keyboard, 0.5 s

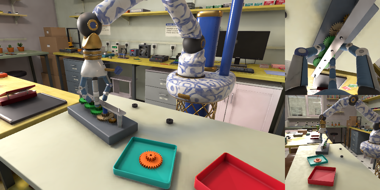R -164 233 560, 0 100 0, -69 0 -72, 46, tips 0 -31 147, 27 16 147, -26 16 146. Camera 327, 0 36 93, 100 -1 0

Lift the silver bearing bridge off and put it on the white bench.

> d2 w2 x7 thumb 0 13 0 index 0 0 -1 middle -1 -1 0
